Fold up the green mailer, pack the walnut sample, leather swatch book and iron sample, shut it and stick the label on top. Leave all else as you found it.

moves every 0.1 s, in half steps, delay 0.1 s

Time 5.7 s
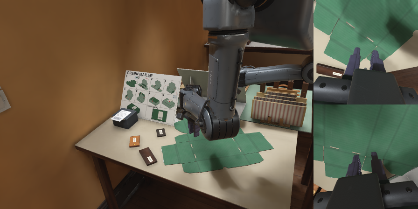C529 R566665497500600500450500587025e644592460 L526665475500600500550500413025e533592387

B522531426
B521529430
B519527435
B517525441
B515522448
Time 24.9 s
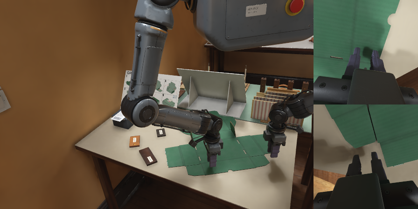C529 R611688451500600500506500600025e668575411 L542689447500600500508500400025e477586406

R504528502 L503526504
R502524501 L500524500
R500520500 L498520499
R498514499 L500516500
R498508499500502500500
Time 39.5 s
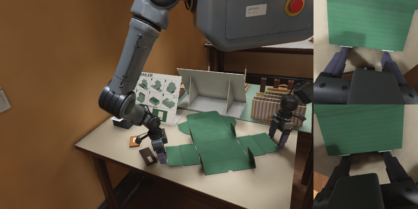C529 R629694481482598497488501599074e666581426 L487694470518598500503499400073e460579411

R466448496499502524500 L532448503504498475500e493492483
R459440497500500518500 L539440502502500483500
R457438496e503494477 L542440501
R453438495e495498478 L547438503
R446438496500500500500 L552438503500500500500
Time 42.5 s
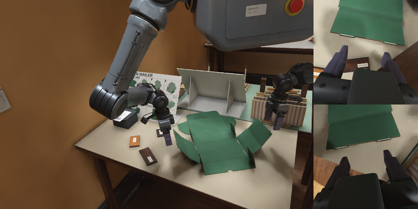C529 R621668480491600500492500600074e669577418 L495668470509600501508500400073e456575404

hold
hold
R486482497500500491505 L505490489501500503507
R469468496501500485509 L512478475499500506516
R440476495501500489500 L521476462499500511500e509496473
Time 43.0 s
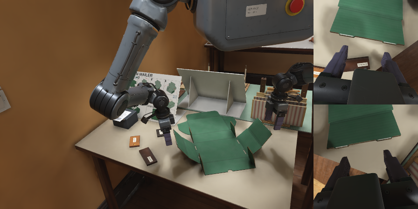C529 R620666480494600499492500600074e668578418 L496667470508600501508500400073e456574403

R418492495501500494512 L535482457499500511518
R405504493 L547496459498502508500
R402510496501500498503 L554510464
R403512498 L557518466
R403514497500500500503 L556520468
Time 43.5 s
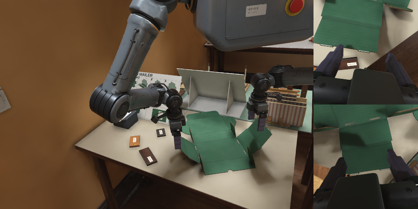C529 R598664478500600500492500600088e658584423 L506664459500600500507500400091e458574398

R402514496 L556520468
R404514495 L555520469
R406524496 L556522468
R415536496499500502503 L555524469500500500503
R441560497 L546528476
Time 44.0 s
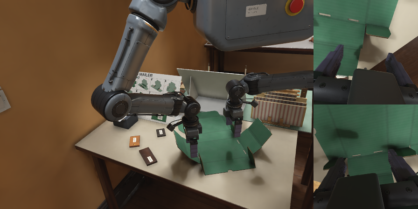C529 R571669477501600500493500600091e645590436 L522670450500600499507499400091e458576402

R470582498 L534536481
R491592500 L519540489
R498586499 L508542497
R500562500 L501544498
R500534500 L500540500
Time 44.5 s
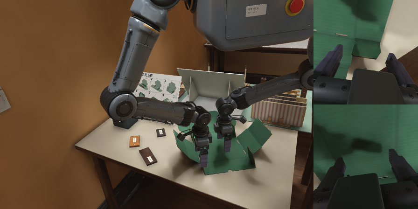C529 R563691477500600500493500600094e635591449 L530680446500600499507500400094e462580408

R502520501 L500534500
R501514498 L499524502
R503516499 L498508508
L498494517
L496486521
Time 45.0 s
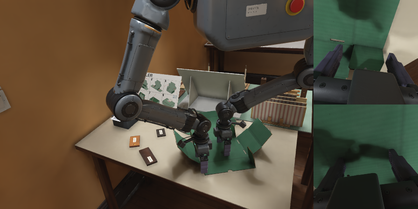C529 R563695477500600500493500600094e632591450 L530688447500600499507499400094e465582411

L496482521
L496478522
L496474530
L496472536
L496474540
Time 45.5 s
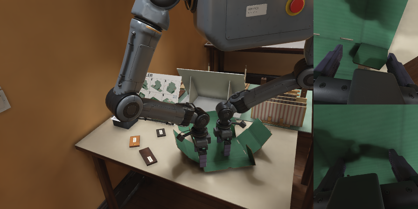C529 R562695477500600500493500600094e632591450 L530683451500600499506499400094e465582410

R502516496 L496478543
L496482549504498500500
L498486553
L499492555
L499498555
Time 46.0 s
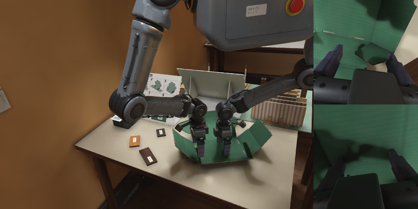C529 R562695477500600500493500600094e632591450 L529677461500600499507498400094e468583410

L499504555
L498514548
L498518539
L496520525
R502510496 L496520512
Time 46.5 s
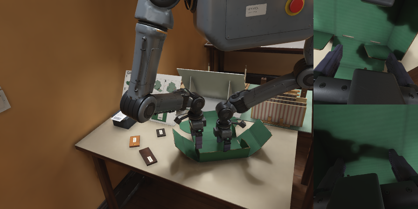C529 R562695477500600500493500600094e632591450 L529677475500600498507498400094e476587415

R502482496 L497516501
R501446494
R501414489
R504406482
R504422464
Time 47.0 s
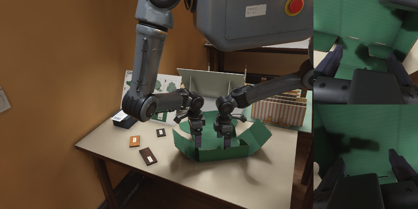C529 R562684476500600500493500600094e638591446 L529678477500600499507499400093e476587416

R505450449
R506488447
R504522457
R503560481
R501586498
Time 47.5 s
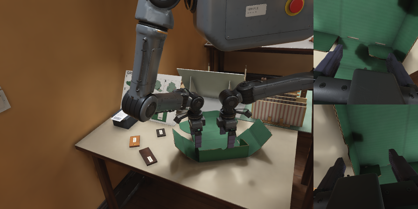C529 R563675465500600500492500600094e644590440 L529678476500600499507499400093e476587416

R498582508
R498564508
R502542505
R501524503
R502516501
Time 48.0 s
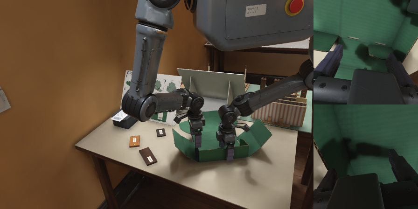C529 R563694467500600500492500600094e637591447 L529678477500600499508499400093e476587416

R500512500
R500514500
hold
hold
L497498492
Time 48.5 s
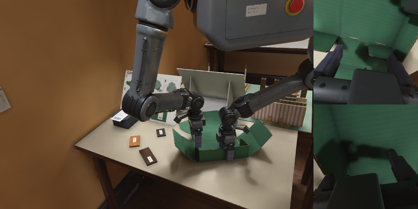C529 R563695467500600502493498600093e636591448 L529678477500600499507499400093e476587416

L496484498
L496474534504502500500
L493474572502504501500
L492484592500504500500
L492496597500504500500
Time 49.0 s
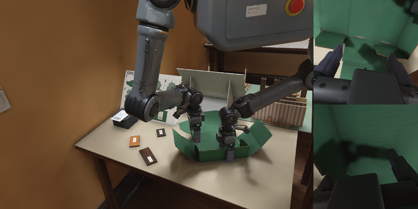C529 R563695467500600502493498600094e636591448 L528674483500600500506500400094e479589418

L493516581502504501500
L495534560500504500500
L496550530
L499558511
L496552498502500501500
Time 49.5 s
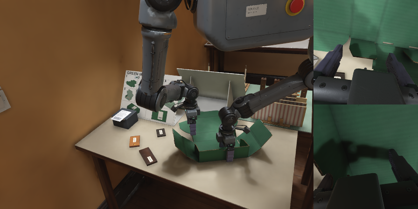C529 R563695467500600502493498600094e636591448 L527680502500600499502499400094e485590435

L496536498
L497516492
L498498486
L498486481
L498482481
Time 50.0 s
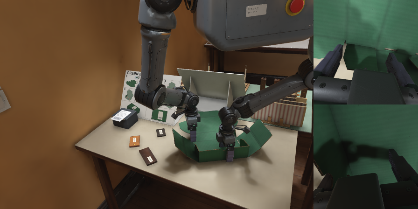C529 R563695467500600502493498600094e636591448 L527688500500600500502500400094e484589437

L498482477
L498480472
L497480465
L499482457
L499484453
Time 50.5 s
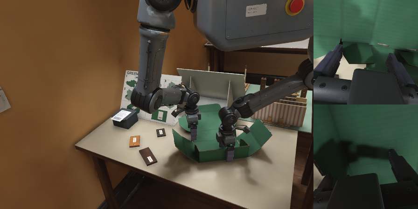C529 R563695467500600502493498600094e636591448 L527681496500600502503502400094e481589430

L501488449
L500492446
L501496445
L501502445
L499508448
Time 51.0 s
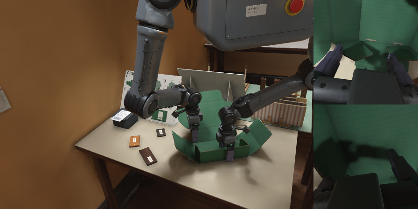C529 R563695467500600502493498600094e636591448 L528676486500600502503502400094e477588421

L499514453
L500518460493500501494
L501520471
L502520483494500499487
L503522490
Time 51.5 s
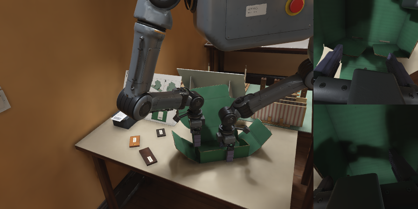C529 R563695467500600502493498600094e636590448 L528676477499600503503503400093e472586417

L504520496494500499496
L504520497
L500520500
L500522500
R503508499
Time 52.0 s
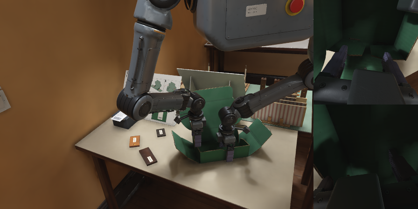C529 R563695467500600502493498600094e636590448 L529677475500600502503502400075e472586417

R503486499496502500500
R501458498 L497524501
R500426500496504500500
R498404499
R500396500498504499500
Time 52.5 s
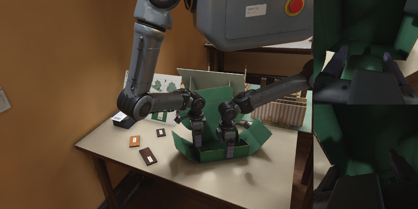C529 R563686467499600501494499600094e640590445 L529677475500600502503502400075e473586417

R504400500498508499500
R524428501498518499500
R544458502497528501497
R555480503497534501500
R553492502496536503495
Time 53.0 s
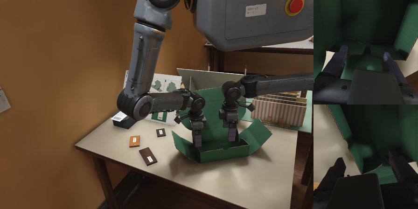C529 R569664467498600499512502599094e648588428 L529677475500600502503502400075e473586417

R552498503496536503500
R555500503498536504500
R555500505499536502500
R556500503497536501497
R552498503496536503500
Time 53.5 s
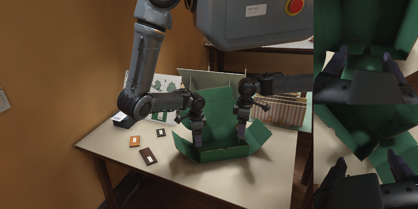C529 R582663468495600497542505591089e652585416 L529677475500600502503502400075e473586417

R553500502496536503500
R554500504498534504500
R555500505498534504497
R555498505497536501500
R554498504497536501500
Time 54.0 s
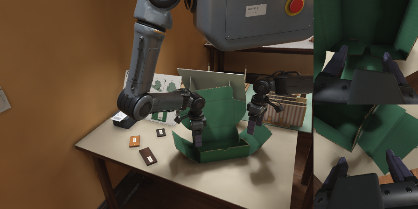C529 R597663468490599496570509571083e646580399 L529677475500600502503502400075e473586417

R554500504496536503500
R554500504496536503497
R555500505497536501500
R554498504497532501500e442500496
R533498501499520502500e480502504
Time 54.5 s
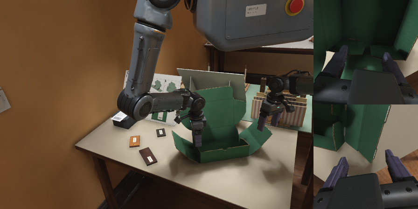C529 R611663469487599497590513542080e628578390 L529677475500600502503502400075e473586417

R511500501500506500500e526504506
Re548504511
R501500503e550504512
R519500503499510502500e526504511
R540500504496526503497e487508509
